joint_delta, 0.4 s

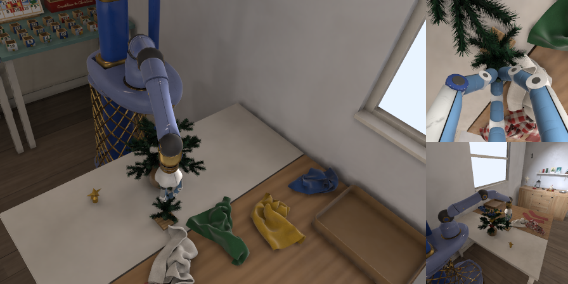R joints 28 62 7 54 -7 64 -22, 620 -264 153, 0 0 -100, 100 0 0, 2, tips 0 -8 146, 9 5 146, -8 4 146. Torso joints 576. Base. Camera 1257 -789 1211, -48 55 -68, 66 74 13

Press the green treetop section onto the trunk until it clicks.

R499478499498500518500501t500513492i481490488m518490487
